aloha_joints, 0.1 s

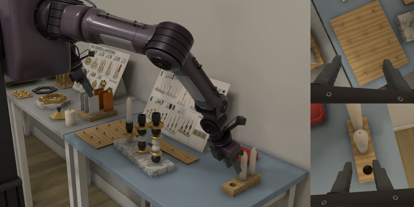R joints 74 72 -118 86 -20 -13 110, 507 -465 90, 46 -7 -89, -14 -99 0, 34. L joints 74 84 -105 130 -38 -23 90, 393 246 198, 38 -23 -90, -51 -86 0, 70. Torso joints 919. Base. Camera -393 -1138 709, 60 72 -34, 77 -64 0
[1.297, 1.475, -1.835, 2.264, -0.662, -0.396, 1.571, 0.64, 1.299, 1.252, -2.068, 1.509, -0.357, -0.222, 1.917, 0.31, 0.919, 0.000, 0.000, 0.000]

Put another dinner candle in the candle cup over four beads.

[1.298, 1.473, -1.834, 2.263, -0.663, -0.395, 1.572, 0.64, 1.283, 1.218, -2.064, 1.462, -0.349, -0.204, 1.924, 0.31, 0.919, 0.000, 0.000, 0.000]
